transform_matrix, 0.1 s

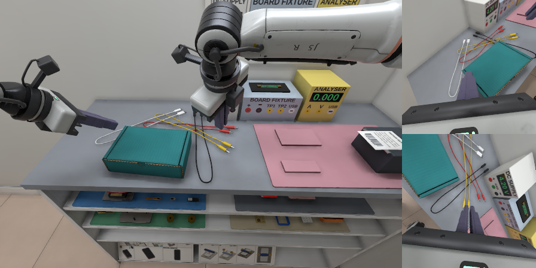R 536 -85 979, 39 -13 -91, 64 -68 37, 6. L 572 221 959, 55 -41 -73, -68 -73 -10, 0. Base. Camera 154 -6 1277, 75 -5 -66, -7 -100 0
right matrix: 0.664 0.636 0.393 0.536 0.725 -0.675 -0.134 -0.085 0.180 0.374 -0.910 0.979; gripper: 0.006
left matrix: 0.491 -0.676 0.549 0.572 -0.545 -0.730 -0.412 0.221 0.680 -0.097 -0.727 0.959; gripper: 0.000
base: 0.000 0.000 0.000

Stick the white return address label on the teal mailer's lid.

right matrix: 0.723 0.556 0.409 0.544 0.680 -0.676 -0.282 -0.134 0.120 0.482 -0.868 0.981; gripper: 0.008
left matrix: 0.413 -0.784 0.463 0.561 -0.604 -0.617 -0.504 0.222 0.681 -0.072 -0.729 0.962
